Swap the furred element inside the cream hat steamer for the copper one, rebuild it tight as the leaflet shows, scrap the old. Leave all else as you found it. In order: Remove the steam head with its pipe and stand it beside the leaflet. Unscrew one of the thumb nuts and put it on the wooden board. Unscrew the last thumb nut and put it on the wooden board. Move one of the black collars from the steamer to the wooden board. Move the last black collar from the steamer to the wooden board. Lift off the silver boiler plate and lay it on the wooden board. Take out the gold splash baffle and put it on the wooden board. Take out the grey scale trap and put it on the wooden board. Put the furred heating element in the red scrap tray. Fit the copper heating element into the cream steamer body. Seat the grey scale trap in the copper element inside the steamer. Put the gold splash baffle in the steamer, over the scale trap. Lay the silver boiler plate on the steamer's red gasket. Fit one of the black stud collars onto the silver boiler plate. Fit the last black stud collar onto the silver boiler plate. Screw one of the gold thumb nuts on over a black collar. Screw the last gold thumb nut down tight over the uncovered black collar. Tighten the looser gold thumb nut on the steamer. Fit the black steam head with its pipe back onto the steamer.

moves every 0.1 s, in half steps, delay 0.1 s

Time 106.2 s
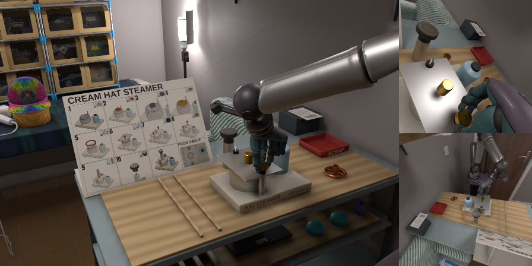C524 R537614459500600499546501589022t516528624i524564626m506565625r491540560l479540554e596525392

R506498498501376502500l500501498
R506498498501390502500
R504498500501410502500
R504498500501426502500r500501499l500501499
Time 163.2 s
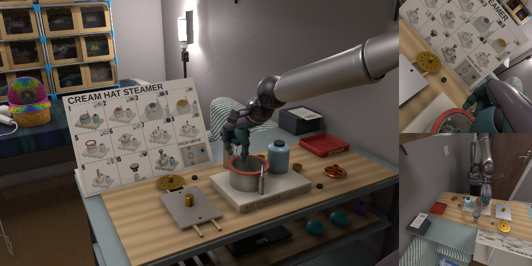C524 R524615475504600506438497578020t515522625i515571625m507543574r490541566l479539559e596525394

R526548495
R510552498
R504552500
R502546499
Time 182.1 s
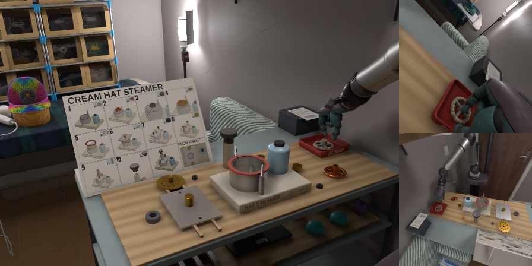C524 R603623522512599508456498590011t515528625i515566626m506543571r490541565l478539558e607529418

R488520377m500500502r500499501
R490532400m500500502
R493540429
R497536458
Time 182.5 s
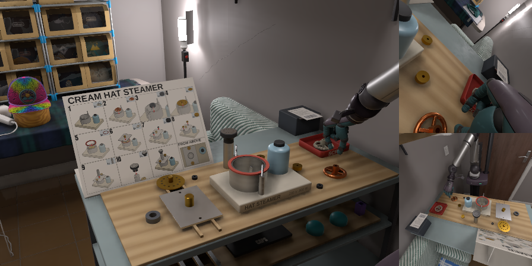C524 R600627500512599508456498590011t515528625i515566626m506543574r490540566l479539559e611523401

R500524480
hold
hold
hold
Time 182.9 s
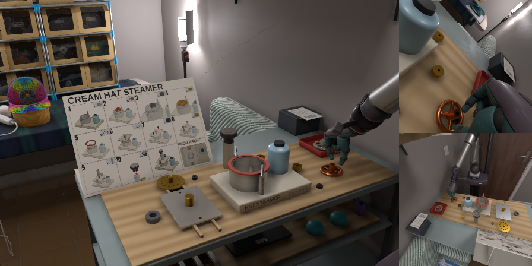C524 R600631496512599508456498590011t515528625i515566626m506543574r490540566l479539559e612523401

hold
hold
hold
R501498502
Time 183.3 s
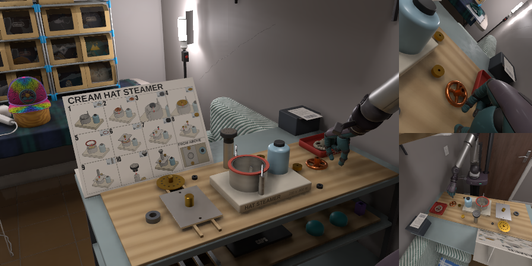C524 R599631496512599507456499590011t515528625i515566626m506543574r490540566l479539559e612523401

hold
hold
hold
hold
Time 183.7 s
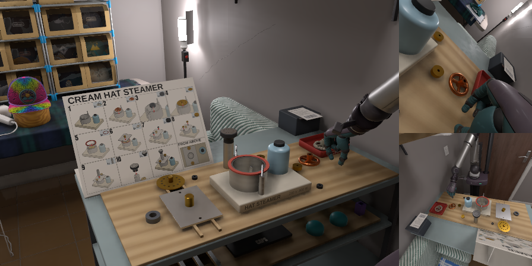C524 R599631497512599507456499590011t515528625i515566626m506543574r490540566l479539559e612523402

R491486510
R481474526
R463472551
R448480572
R442494579
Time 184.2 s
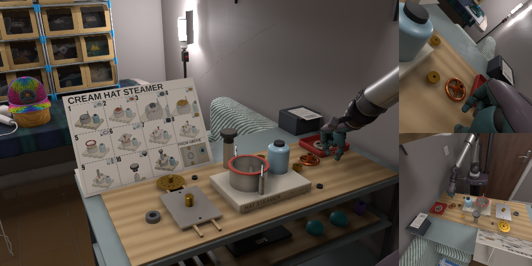C524 R596628500512599508456498590011t515528625i515566626m506543574r490540566l479539559e610524403

R444508576e449526563
R457520558e458524555
R471526539e471520545
R486520519e488510527
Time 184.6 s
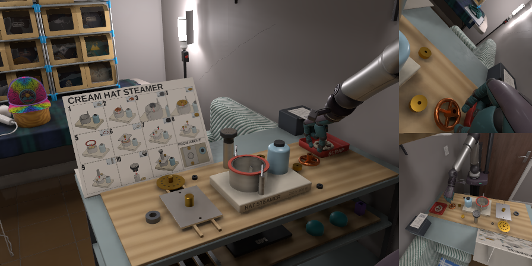C524 R587628514512599507456499590011t515528625i515566626m506543574r490540566l479539559e602528413

Re497504512
hold
hold
hold
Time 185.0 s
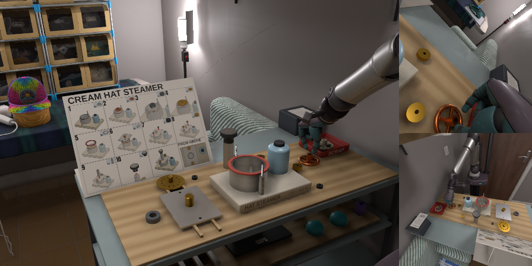C524 R585631516512599507456499590011t515528625i515566626m506543574r490540566l479539559e600529417

hold
R502512499
R502524499
R501534497
R501532497
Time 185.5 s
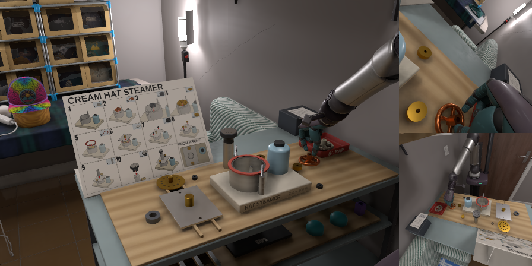C524 R585634516512599507456499590011t515528625i515566626m506543574r490540566l479539559e600530418

R501522497
hold
hold
hold
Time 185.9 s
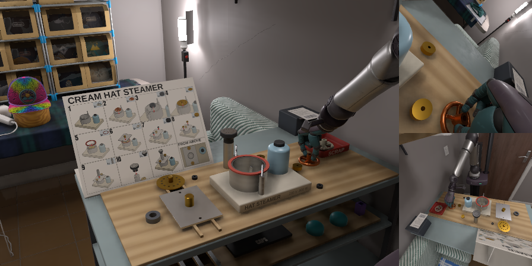C524 R585637516512599508456499590011t515528625i515566626m506543574r490540566l479539559e601530421

hold
R503498501t500506500i500495500
R504498500
Rt500506500i501494500
Rt500500499i501494500
Rt500504499i501496499
